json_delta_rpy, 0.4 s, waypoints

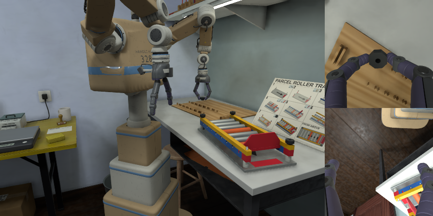R 269 -274 246, 0 0 -100, 0 100 0, 126, tips 0 -74 146, 0 74 147. L 244 376 147, 0 -1 -100, -100 3 0, 24, tips 0 19 146, 0 -21 146. Base. Camera 586 -956 428, -41 88 -24, 91 41 -3

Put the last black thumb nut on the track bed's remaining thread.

{"right": {"position": {"x": 1.7, "y": -2.9, "z": -1.3}, "rotation": {"roll": 0.2, "pitch": 0.1, "yaw": 0.0}, "index": {"index_x": 0.0, "index_y": -0.1, "index_z": 0.0}}, "left": {"position": {"x": 1.9, "y": -2.6, "z": 0.6}, "rotation": {"roll": 0.2, "pitch": 0.1, "yaw": 0.0}, "grip": 0.07, "thumb": {"thumb_x": 0.0, "thumb_y": -9.9, "thumb_z": -3.2}, "index": {"index_x": 0.0, "index_y": 16.9, "index_z": -6.0}}, "base": {"forward": 38.7, "left": -59.7, "turn_left": -3.9}}
